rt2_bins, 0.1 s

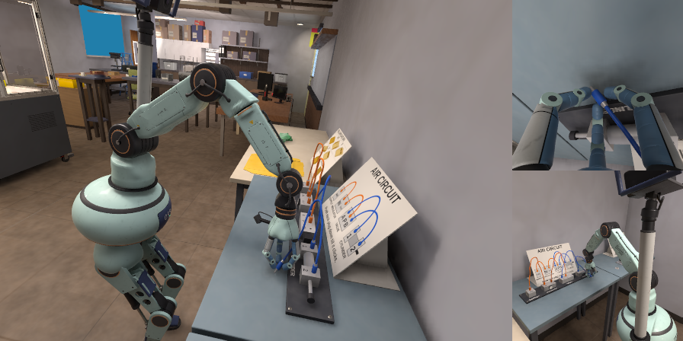R 491 -283 29, -1 -23 -97, 91 41 -11, 23, tips 0 -19 146, 17 10 147, -17 10 146. Base. Camera 351 -835 572, 7 91 -41, 99 -3 10

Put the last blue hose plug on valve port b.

0 128 128 128 128 127 129 232 128 130 128 126 127 128 130 127 128 128 128 128
